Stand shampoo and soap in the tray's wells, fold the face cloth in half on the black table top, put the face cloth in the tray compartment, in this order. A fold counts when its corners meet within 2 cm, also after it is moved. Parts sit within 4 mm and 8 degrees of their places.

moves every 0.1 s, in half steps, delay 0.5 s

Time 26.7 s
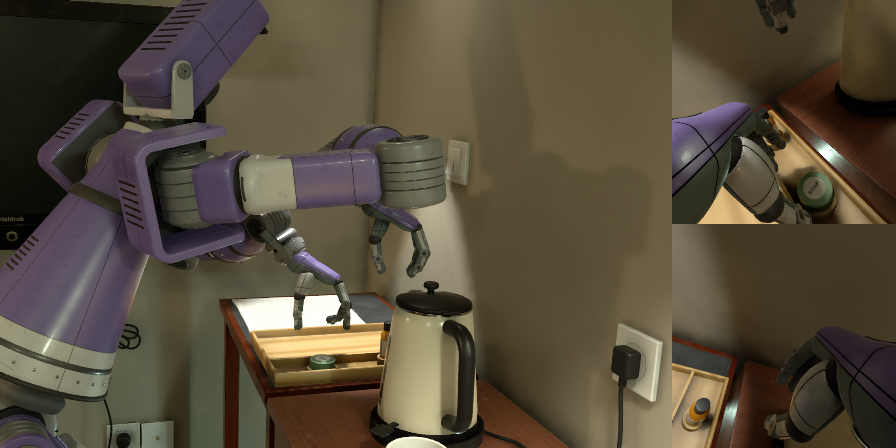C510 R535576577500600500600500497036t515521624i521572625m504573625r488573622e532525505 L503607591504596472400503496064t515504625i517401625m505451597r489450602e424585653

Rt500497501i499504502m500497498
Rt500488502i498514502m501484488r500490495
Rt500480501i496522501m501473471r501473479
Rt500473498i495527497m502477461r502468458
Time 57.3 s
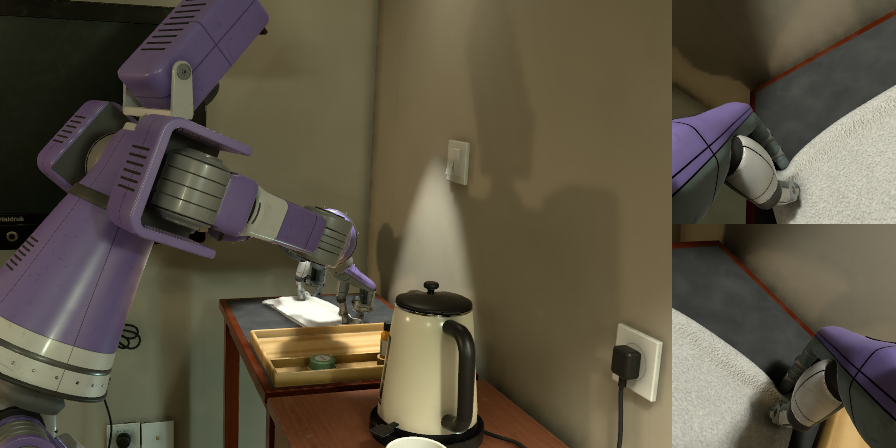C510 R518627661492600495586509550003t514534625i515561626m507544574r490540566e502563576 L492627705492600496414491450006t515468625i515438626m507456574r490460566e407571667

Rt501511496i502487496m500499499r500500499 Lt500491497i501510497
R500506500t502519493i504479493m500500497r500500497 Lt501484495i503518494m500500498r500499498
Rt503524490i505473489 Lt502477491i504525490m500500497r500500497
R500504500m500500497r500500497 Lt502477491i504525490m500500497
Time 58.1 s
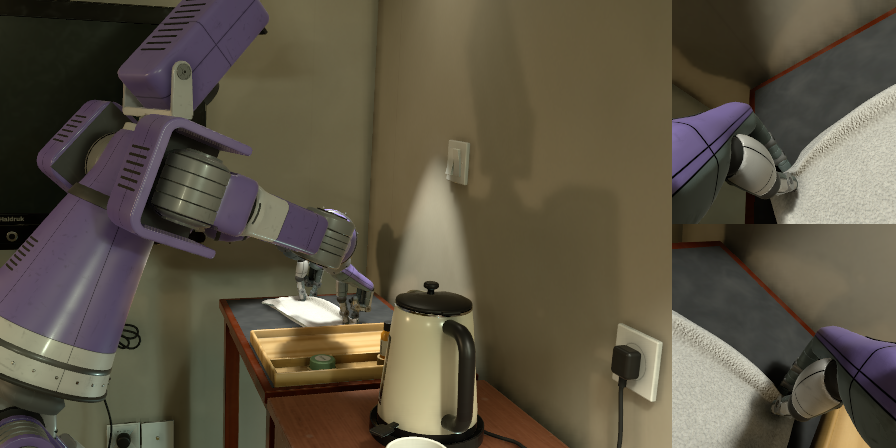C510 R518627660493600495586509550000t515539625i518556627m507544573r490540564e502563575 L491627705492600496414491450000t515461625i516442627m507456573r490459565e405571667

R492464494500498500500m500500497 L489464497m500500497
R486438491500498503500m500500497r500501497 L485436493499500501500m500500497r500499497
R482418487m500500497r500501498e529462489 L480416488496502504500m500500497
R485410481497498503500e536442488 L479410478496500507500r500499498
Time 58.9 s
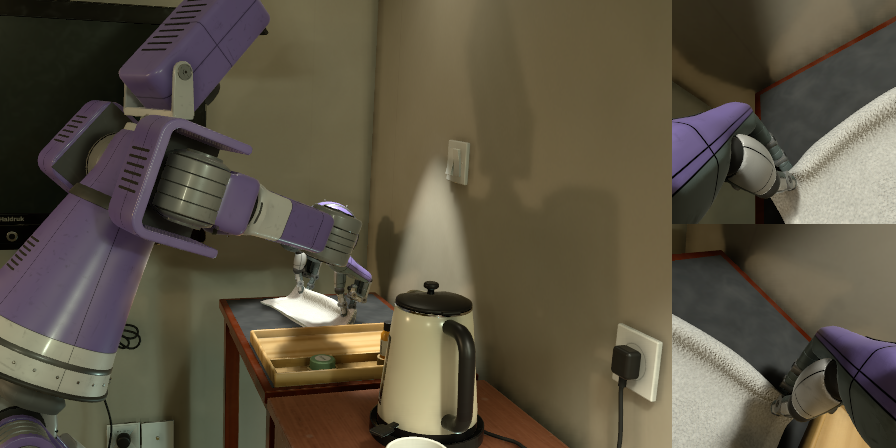C510 R515617658492600496586510551000t514539625i516556627m507544565r490542557e508558572 L489617703491600495414490450000t514460625i517443626m507456565r490459558e401566669

R535484461497464506500 L489484419494470508500
R536494465496466504500 L492494419494470508500
R533498468496466504500 L495498419491470508500
R530498474496466504500 L495500422491470508500
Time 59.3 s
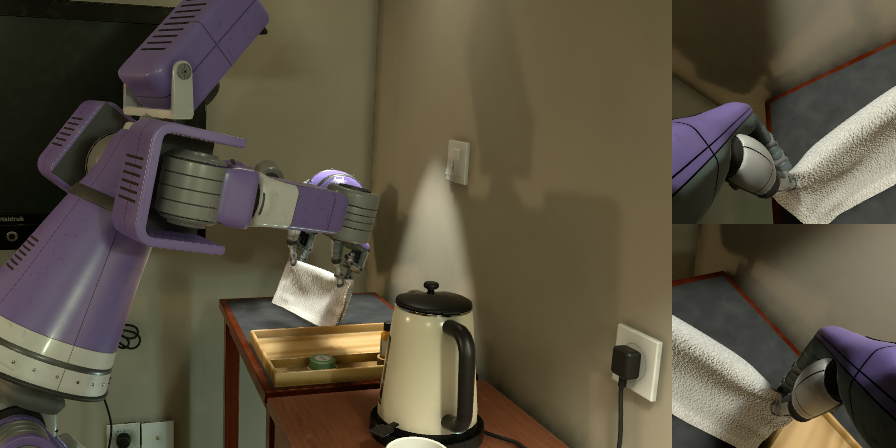C510 R515600652490599492580513558000t515539625i516556627m507545563r490543556e517549565 L484600694486599490418483445000t514460625i517443626m507455563r490458556e398561671

R529498475494464503500 L496500421491468505500
R527498477494464503500 L497498422491468505500e533506496
R526498478494464503500 L499498421491470505500e534492501
R522500479496466501500 L500498422491470505500e538486502
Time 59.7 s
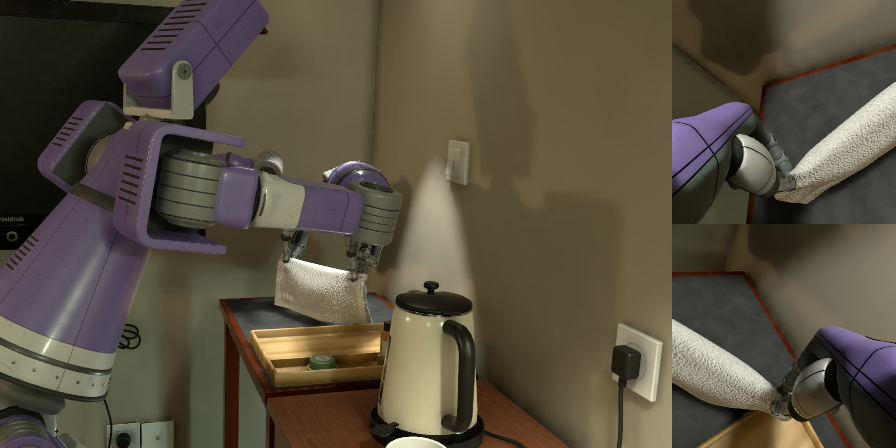C510 R522597644490598486562517577000t515539625i516556627m507545563r490543556e523549555 L481597676484597483434476429000t514460625i517444626m507455563r490457556e400563670

R522500479496466501500 L502498421490470504500e542486501
R519500479496464501500 L506498419490470504500e547484500
R517496478494464500500 L507498415491468503500e554482495
R516498476494464500500 L509498414491468503500e557478493
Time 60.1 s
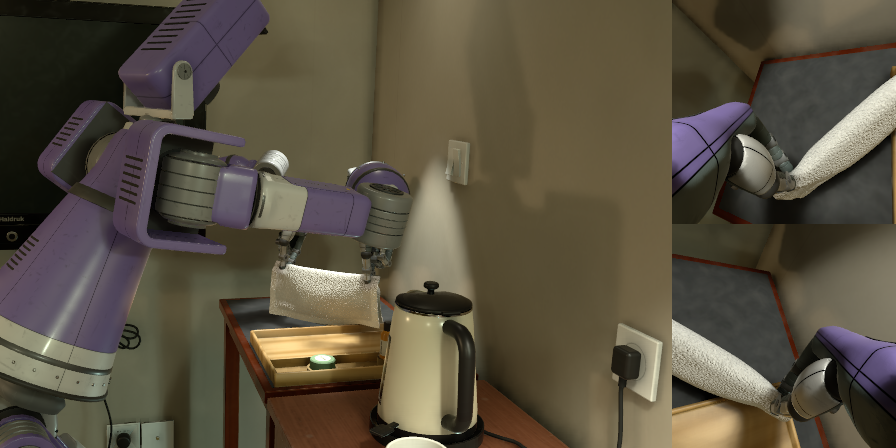C510 R528596638492598480541521588000t516539625i516555627m507545563r490543556e526548551 L480597661485595474451470418000t513460625i517444626m507455563r490457556e405565670

R515498475494464500500 L512498411490468501500e561472491
R512498472494466500500 L515498411490468501500e567466489
R511498468494466500500 L518498406490470501500e572462483
R511496462496468498500 L519496407492472500500e574460476
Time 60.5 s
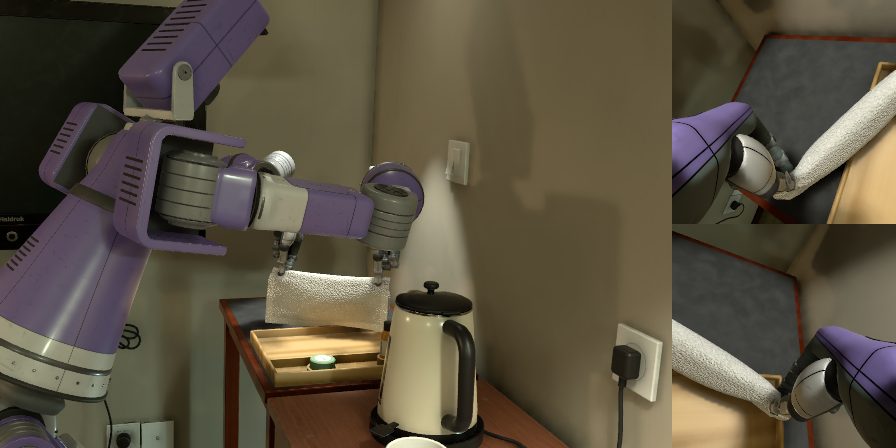C510 R533596633497597475514525596000t516539625i516555627m507545563r490543556e527548548 L481596641489593465473463411000t513460625i517444626m507455563r490457556e416561669

R511498456496472498500 L520496408493474501500e576454472
R513498441497482500500 L520498411493484501500e573454466
R517496431497492500500 L521498418494494500500e564456463
R515498438 L515498435e549462470
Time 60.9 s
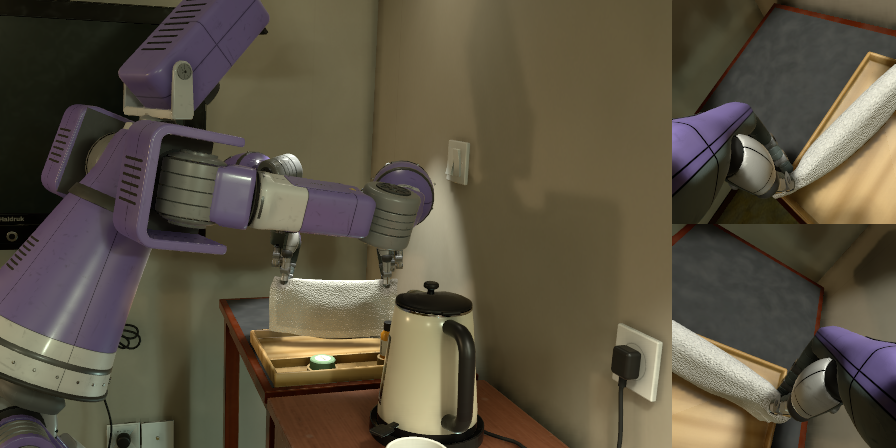C510 R536596627505596471488529595000t517539625i516555626m507545563r490543556e528547545 L484596621498590457495457410000t512460625i517444626m507455563r490457556e431554667

R511500456 L511498456497500500500e533480477
R505500479 L505498479
hold
hold
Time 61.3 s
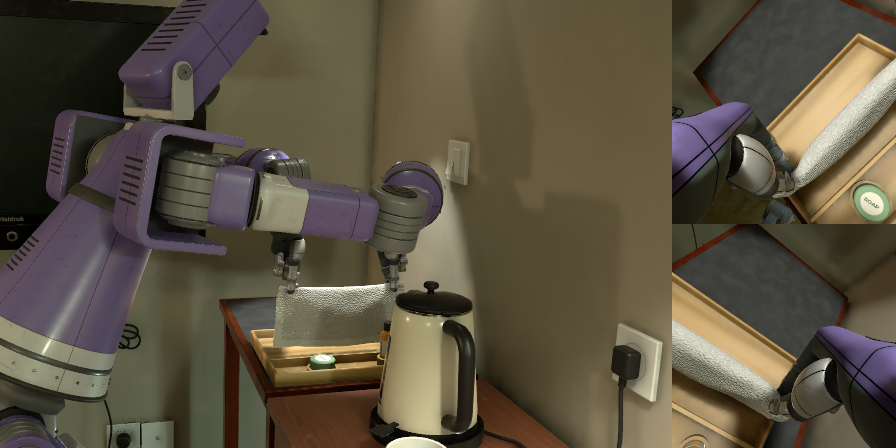C510 R539595616511595471472531591000t517539625i516555626m507545563r490543556e531547535 L489595601504588453509453412000t512460625i517444626m507455563r490457556e447544659

R500500500
hold
hold
hold
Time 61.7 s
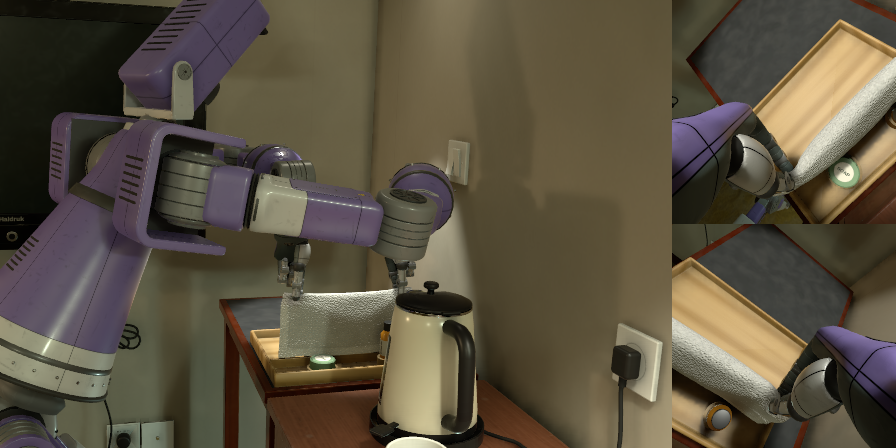C510 R541595608511595470472532591000t517539625i516555626m507545563r490543556e532548529 L491595593504588452509452413000t512460625i517444626m507455563r490457556e452541656

hold
hold
hold
hold
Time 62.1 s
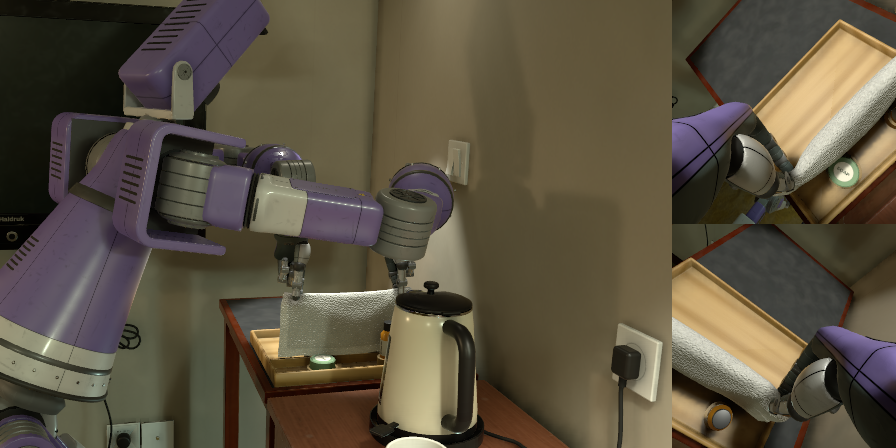C510 R541595608511595470472532590000t517539625i516555626m507545563r490543556e532548529 L491595593504588452509452413000t512460625i517444626m507455563r490457556e451541656

hold
hold
hold
hold
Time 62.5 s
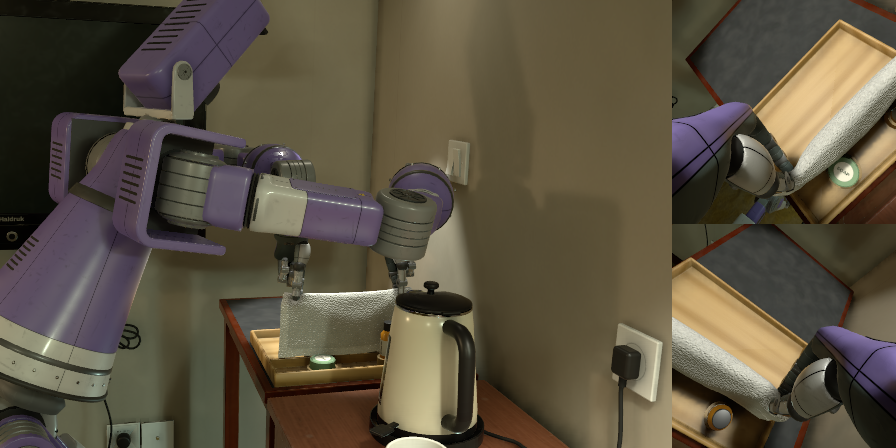C510 R541595608511595470472532590000t517539625i516555626m507545563r490543556e532548529 L491595593504588452509452413000t512460625i517444626m507455563r490457556e451541656

hold
hold
hold
hold
